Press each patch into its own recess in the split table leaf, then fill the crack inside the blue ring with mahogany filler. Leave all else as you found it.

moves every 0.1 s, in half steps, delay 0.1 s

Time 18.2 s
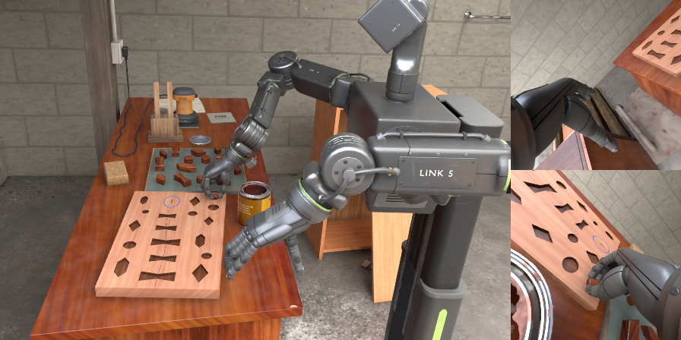C526 R479671555500600500400500492012t513527605i520552605m505554605r491536549l482535545e527598623 L509612399500600500600500502080t513510603i518411604m503410605r489410602l476412586e607567396

Rt500499500i500501500
R503498501t500498500i500502500m500502500
Rt500498500i500503500m500503500
Rt500496500i500504500m500504500
Rt500496500m500502500r500500501l500500501
hold
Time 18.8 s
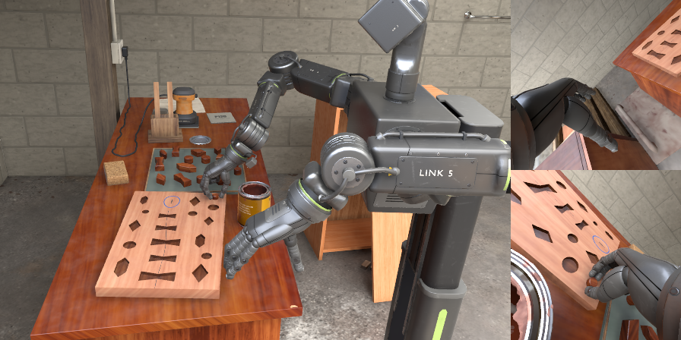C526 R479670555500600500400500492019t513525605i520555605m505557605r491536549l482535545e527598623 L509612399500600500600500502080t513510603i518411604m503410605r489410602l476412586e607567396

Rt500498500r500498503l501498503
R501494502r500498503l501498503
R501474502r500499502l500500502
R499452509500502500500t500497500i500503500m500502500r500500502l500500502e514474510
R486450539500510500500t500493500i500507500m500506500e528472520
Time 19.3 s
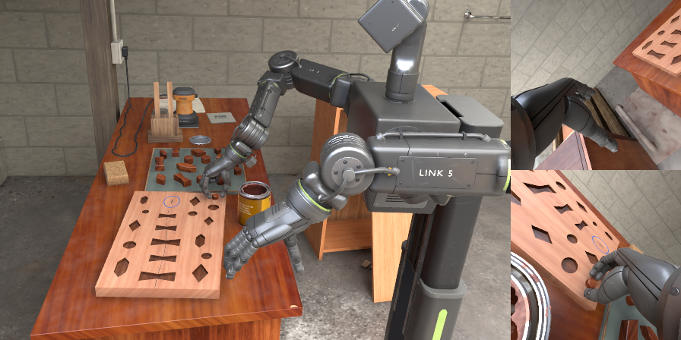C526 R479668555500600500400500492023t513521605i520557605m505558605r491534553l482534548e528597624 L509612399500600500600500502080t513510603i518411604m503410605r489410602l476412586e607567396

R470462574500518500500m500506500r500500502e545484533
R458484601500524500500r500500502l500500501e550496536
R454502613500526500500e546508531
R454512613500524500500e541510526
R457514603500522500500e529508517
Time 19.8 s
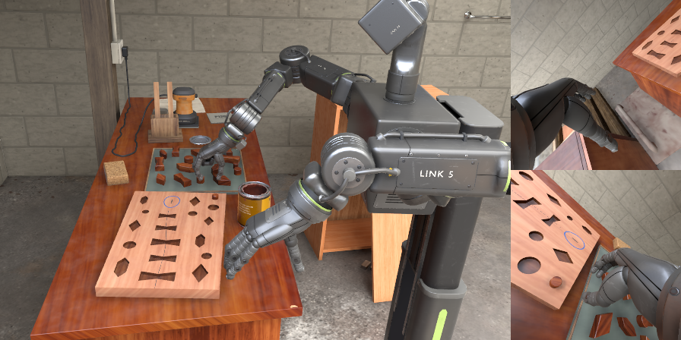C526 R473663569500600500400500504036t512515604i520564605m505564605r491534555l482533550e536595629 L509612399500600500600500502080t513510603i518411604m503410605r489410602l476412586e607568396

R465512584500520500500
R475508562501516502500
R487504536
hold
hold
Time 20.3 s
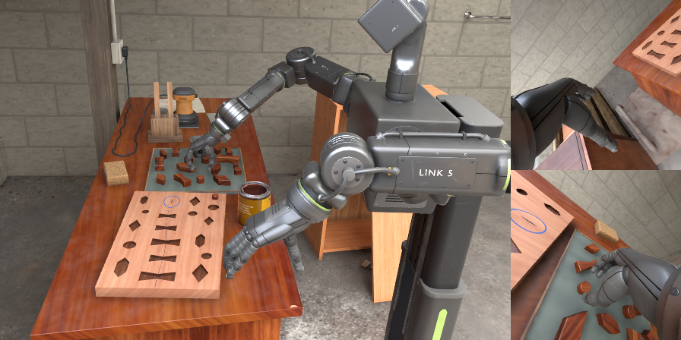C526 R465665587500600500402500518037t512515604i520564605m505564605r491534555l482533550e541596632 L509612399500600500600500502080t513510603i518411604m503410605r489410602l476412586e607567396

R503498501
hold
R503502501
R502518499
R502534499
R502540499499500498500
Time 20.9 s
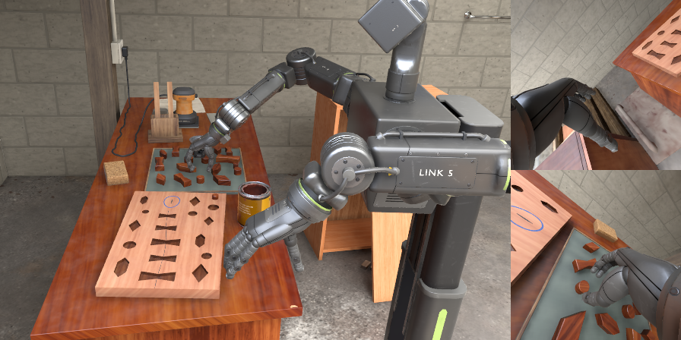C526 R465667587500600500402500518037t512515604i520564605m505564605r491534555l482533550e541597632 L509612399500600500600500502080t513510603i518411604m503410605r489410602l476412586e607567396

R503534501
R503522501
R503514501
hold
hold
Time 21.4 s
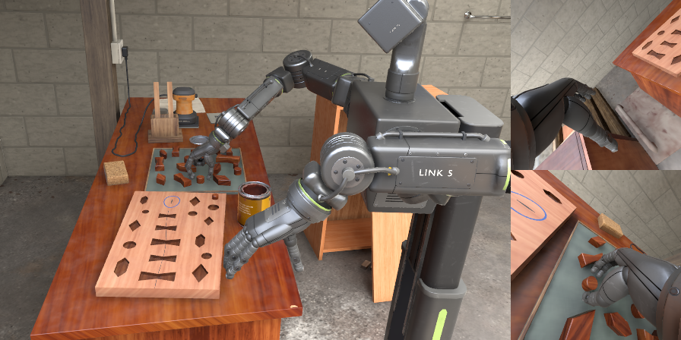C526 R465673587501600500402501518037t512515604i520564605m505564605r491534555l482533550e539599631 L509612399500600500600500502080t513510603i518411604m503410605r489410602l476412586e607567396

hold
Rt500504500i500498500m500497500
Rt500506500i500495500m500495500
Rt500506500m500495500
Rt500505500i500495500m500495500
Rt500504500i500496500m500495500
Rt500504500i500496500m500495500
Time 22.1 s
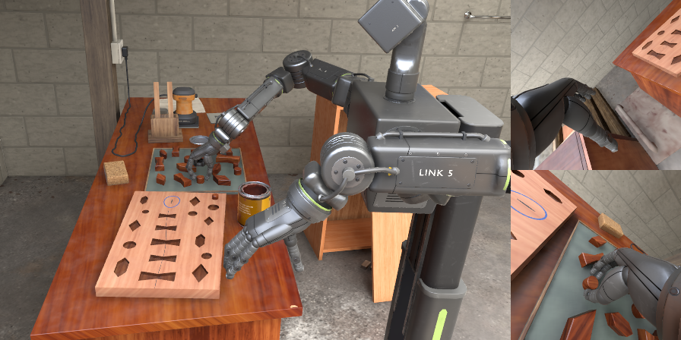C526 R465673587501600500402501518025t513521605i520559605m505559605r491534555l482533550e539599631 L509612399500600500600500502080t513510603i518411604m503410605r489410602l476412586e607567396

Rt500504500i500495500m500495500
Rt500499500i500495500m501500500
Rt500501500i500499500m500499500
Rt500507498i500499499m500497498
Rt501513497i499498499m499495498r500500497l500500498
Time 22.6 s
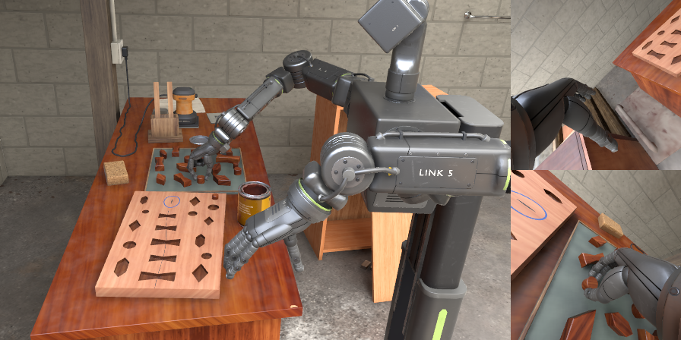C526 R465673587501600500402501518020t512522605i520554606m506555606r491534555l482533550e539599631 L509612399500600500600500502080t513510603i518411604m503410605r489410602l476412586e607567396

Rt501509497
R500496500t501508498m500496499l501500498
R502478499i500496499r500500498l501501498
R501458497r500500498
R506436479t500508498m500495498r500500498l500500498e502474499
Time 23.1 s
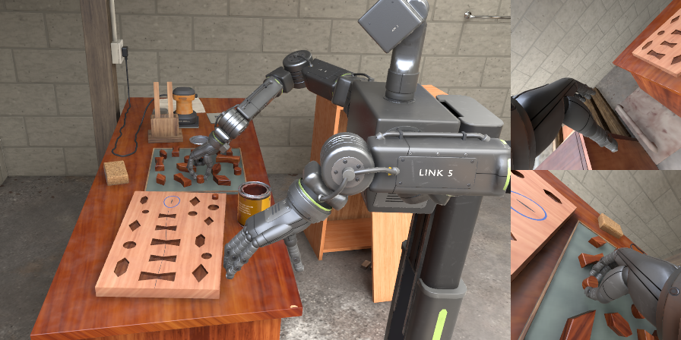C526 R465672587501600500402501518018t513524604i520555605m505555605r491534552l482533547e539599631 L509612399500600500600500502080t513510603i518411604m503410605r489410602l476412586e607567396

R508426455500498500500i499496499r500500498l500500498
R515442421502494499500r500500498
R517468395502492499500t500509498r500501498l500500498
R520492379500490500500t500510497i499495498m500494498r500501498l500501498e431488452
R520500373500490500500e422486440
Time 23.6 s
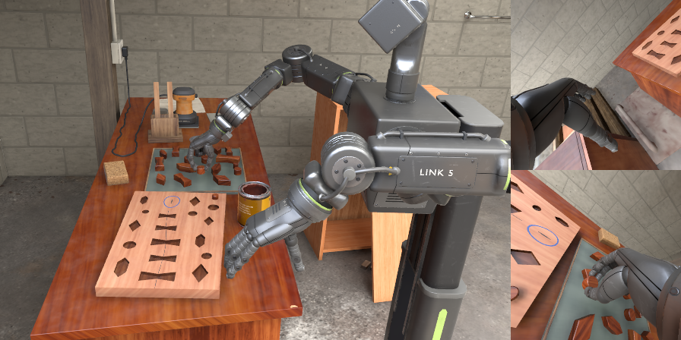C526 R467660573500600500401500515018t513524604i520555605m505555605r492535549l482534544e532594627 L509612399500600500600500502080t513510603i518411604m503410605r489410602l476412586e607567396

R522502372498490501500i499495499r500501499e422488432
R522500374500490500500r500501499e421492423
R524498373498490501500e425494418
R522498374498490501500e428492408
R522500374498490501500e432478394
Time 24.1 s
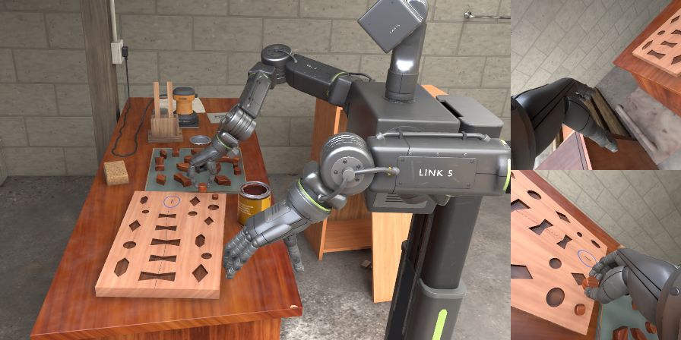C526 R471661548500600501400500508017t513524604i520554605m506554605r492536547l482535543e518592614 L509612399500600500600500502080t513510603i518411604m503410605r489410602l476412586e607567396

R522500374500488500500e438472386
R522500374500488500500e446464379
R522500374498490501500e455470376
R522498374498490501500e467466372
R523500376498490501500e476478373
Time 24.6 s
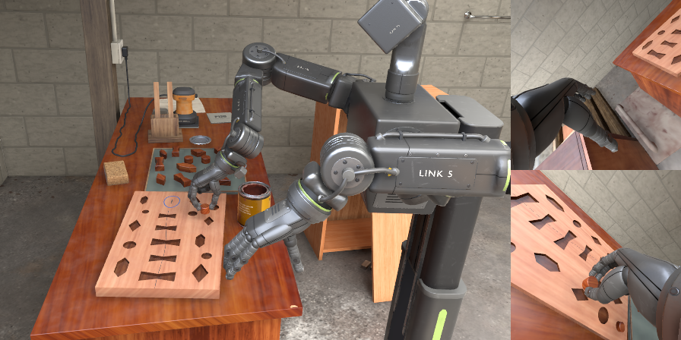C526 R476661517500600501400500500017t513524604i520554605m506554605r492536547l482535543e504585584 L509612399500600500600500502080t513510603i518411604m503410605r489410602l476412586e607567396

R521500376498490501500e482492379
R522502380498490501500
R519512396498492501500
R515524419498494501500
R510532448
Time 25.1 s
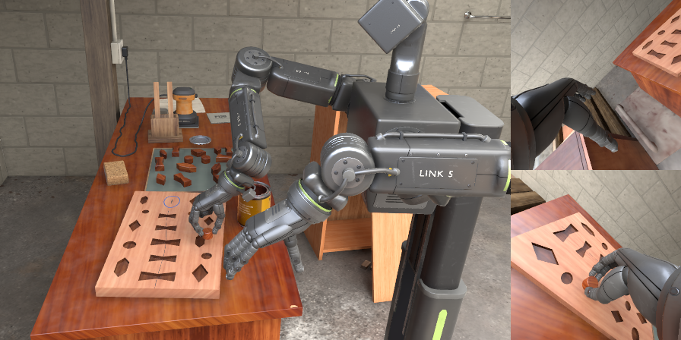C526 R480662491500600500400500493017t513524604i520554605m506554605r492536547l482535543e501586561 L509612398500600500600500502080t513510603i518411604m503410605r489410602l476412586e607567396

R507532472
R505522490
hold
R503502501
hold
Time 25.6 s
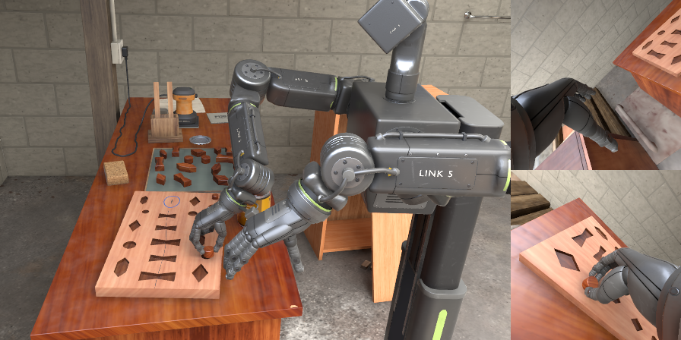C526 R480667486500600500400500492017t513524604i520554605m506554605r492536547l482535543e501590556 L509612399500600500600500502080t513510603i518411604m503410605r489410602l476412586e607567396

hold
hold
hold
R501498504
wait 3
R498500507
R493502511
R493504511e501496502
hold
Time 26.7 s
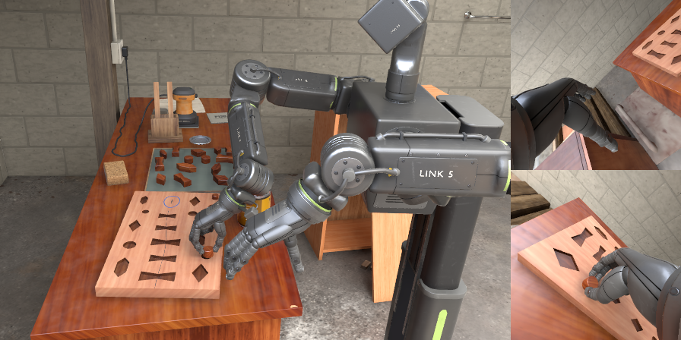C526 R480668486500600500400500492017t513524604i520554605m506554605r492536547l482535543e501590557 L509612399500600500600500502080t513510603i518411604m503410605r489410602l476412586e607567396

R501504502
R503506501
R503508501
R501506504
hold
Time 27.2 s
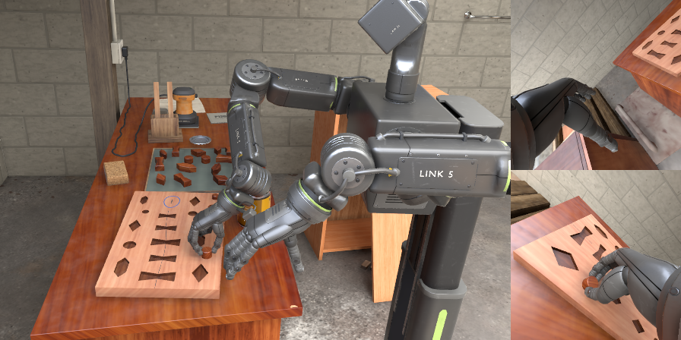C526 R479669487500600500400500492017t512524604i520554605m506555605r492536547l482535543e501590557 L509612399500600500600500502080t513510603i518411604m503410605r489410602l476412586e607567396

hold
R503500501
hold
hold
R503502503
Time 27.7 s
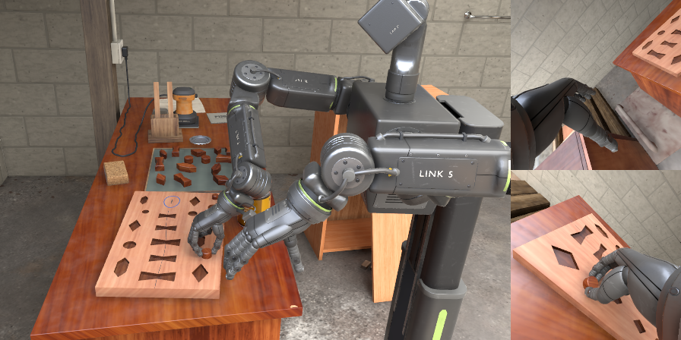C526 R479670487500600500400500492017t512524604i520554605m506555605r492536547l482535543e501591557 L509612399500600500600500502080t513510603i518411604m503410605r489410602l476412586e607567396

R503506503
R503508501
R501506502
R501500502
R501498504t500507499i500496499m500496499
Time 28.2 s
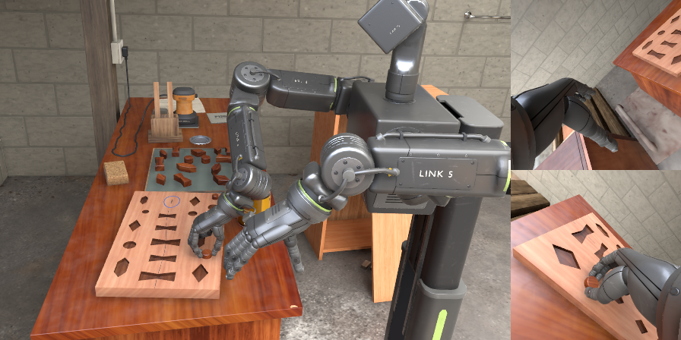C526 R479671487500600500400500492017t512524604i520554605m506554605r492536547l482535543e500591557 L509612399500600500600500502080t513510603i518411604m503410605r489410602l476412586e607567396

Rt500502500i500499500m500499500
R503498501t500499500i500501500m500501500
R503498501i500502500m500501500
Rt500499500i500502500m500502500
Rt500498500i500503500m500503500
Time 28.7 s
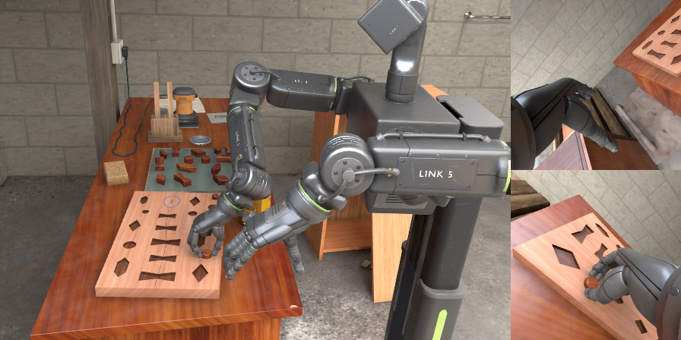C526 R479671487500600500400500492021t512522604i520556605m506556605r492536547l482535543e500591557 L509612399500600500600500502080t513510603i518411604m503410605r489410602l476412586e607567396

Rt500496500i500504500m500504500
Rt500497500r500500501l500500501
Rm500502500
Ri500501500r500498505l500498504
R501494504t500499500r500499503l500499503
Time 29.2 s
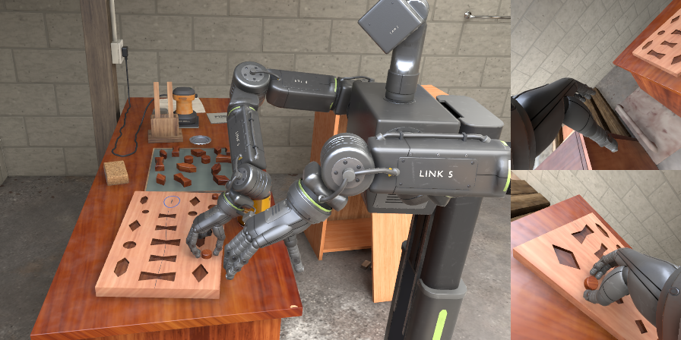C526 R479671487500600500400500492028t512519604i520560605m506560605r492536548l482535544e500591557 L509612399500600500600500502080t513510603i518411604m503410605r489410602l476412586e607567396

R501472504l501499504
R498448511t500497500i500502500m500502500r500500502l501499503
R483444544t501495500i500505500m500505500
R468458581500502500500e505464576
R455478609t500497500r500500502l500500501e508474597
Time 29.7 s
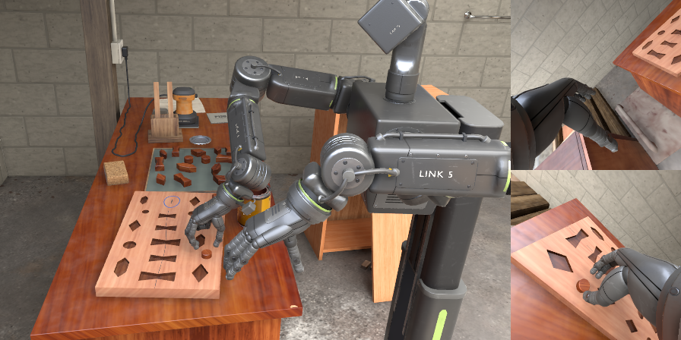C526 R478664489500600500400500492033t512516604i520562605m506562606r492534553l482533549e501588560 L509612398500600500600500502080t513510603i518411604m503410605r489410602l476412586e607567396

R448494621e512486604
R448502626502504499500r500500502e517496604
R448504626e522498602
R447504624502504499500e526498595
R447504624e531498591
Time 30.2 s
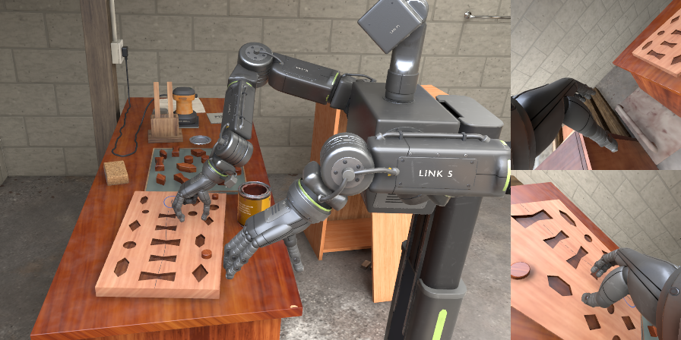C526 R466662516500600500400500494039t512513604i520565605m506565606r492534555l482533550e505584587 L509612399500600500600500502080t513510603i518411604m503410605r489410602l476412586e607567396

R447504624500504500500e534502586
R448504626e538514586
R448504626500504500500e539526584
R448506626
R448504626500504500500e538532567
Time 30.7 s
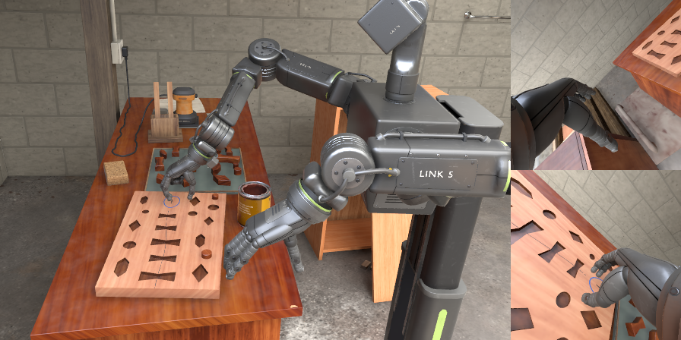C526 R454663543501600500400501496039t512513604i520565605m506565606r492534555l482533550e513587605 L509612399500600500600500502080t513510603i518411604m503410605r489410602l476412586e607568396

R448504626e537530559
R448504626501504502500
R447506624
R449504617501504502500
R454504607
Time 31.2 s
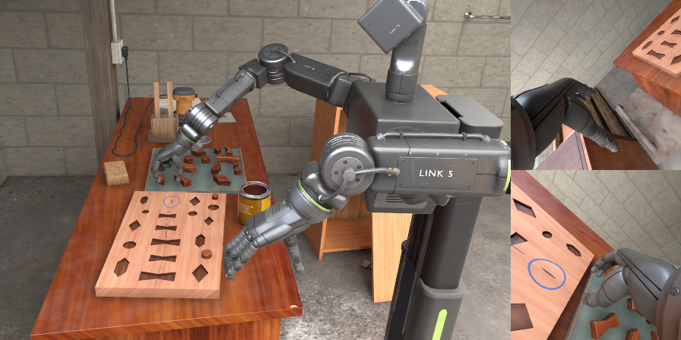C526 R444665567501600500400501498039t512513604i520565605m506565606r492534555l482533550e519592615 L509612399500600500600500502080t513510603i518411604m503410605r489410602l476412586e607568396

R465502588
R474500566e503500503
R486498539501502502500e500498500
hold
hold
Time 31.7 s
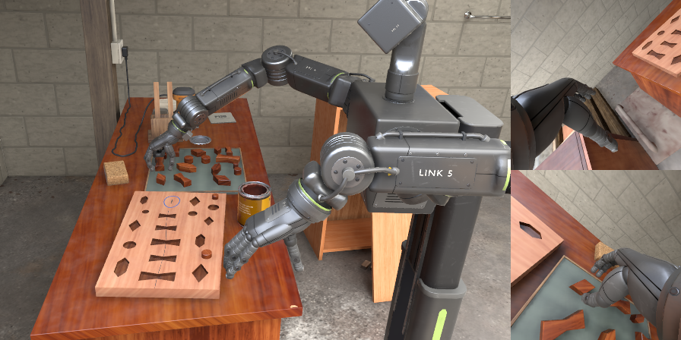C526 R435665585500600499400500499039t512513604i520565605m506565606r492534555l482533550e521593617 L509612399500600500600500502080t513510603i518411604m503410605r489410602l476412586e607567396

hold
R503500501
hold
hold
R502500499
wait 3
R503516501
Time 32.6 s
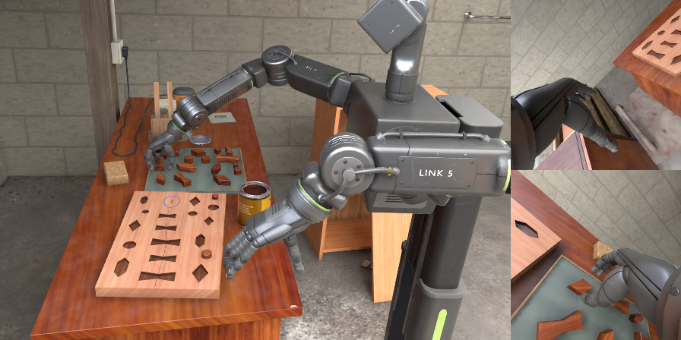C526 R435666585500600500400500500039t512513604i520565605m506565606r492534555l482533550e521593617 L509612399500600500600500502080t513510603i518411604m503410605r489410602l476412586e607567396

R504532499
R504540499
R502534499
R503524501e497520499
R503514501e498522501
